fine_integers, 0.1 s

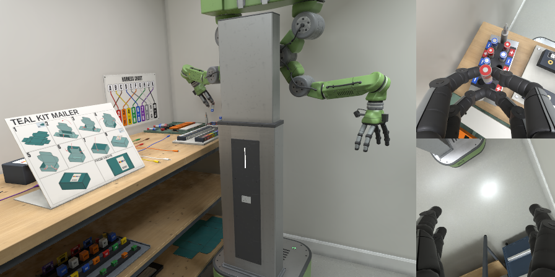R 40 -478 37, 0 0 -100, 89 -46 0, 126, tips 18 -74 147, 18 74 147, -18 74 147, -18 -74 147. L 323 488 163, 37 -39 -84, -85 -51 -13, 11, tips 19 13 145, 18 -14 146, -18 -4 145, -18 5 145. Base. Camera -1335 -569 370, 82 54 -22, 54 -84 -5
3955,-47842,3704,-26864,-16255,11,12610,1842,-7385,14667,1842,7367,14673,-1842,7367,14672,-1842,-7367,14672,32334,48807,16255,24715,-14630,8032,1119,1881,1331,14492,1842,-1387,14560,-1842,-446,14480,-1842,472,14457,0,0,0

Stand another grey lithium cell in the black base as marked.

3940,-47870,3690,-26863,-16255,14,12610,1842,-7381,14668,1842,7362,14674,-1842,7362,14674,-1842,-7362,14674,31894,45530,13280,23992,-13427,9277,0,1828,-1358,12955,1892,2520,12113,-1842,3183,11789,-1842,-3074,11815,-4,0,-2
